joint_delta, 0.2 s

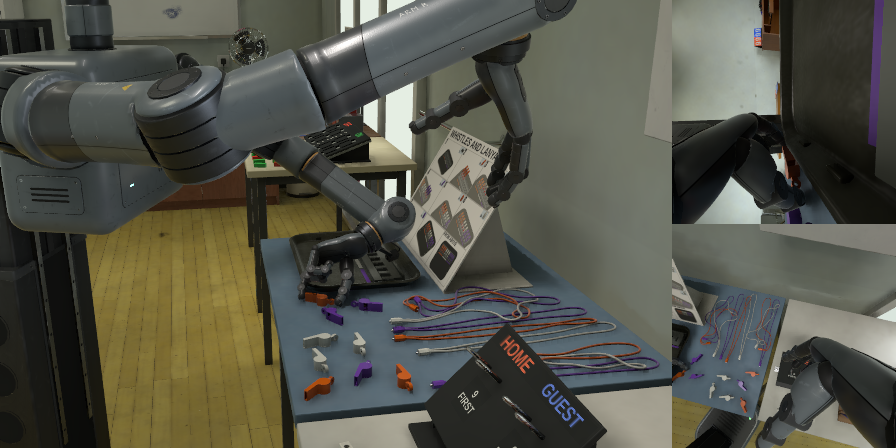R joints 80 49 -44 57 -88 107 -152, 589 -138 385, -62 24 -75, 78 15 -61, 96, tips 17 -13 122, 29 106 123, 6 107 125, -18 107 121. L joints 20 64 -50 78 -66 106 -15, 329 259 19, -18 -73 -65, 98 -14 -11, 41, tips 17 -6 124, 27 -83 125, 6 -44 72, -13 -40 64. Torso joints 657. Base. Camera 597 -975 558, -18 94 -30, 98 18 -1

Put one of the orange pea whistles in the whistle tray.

Rt500500500i500500500m500500500r500500500 L500506503508504501505499t500499500i500501500m500500499r500500500 B500500500
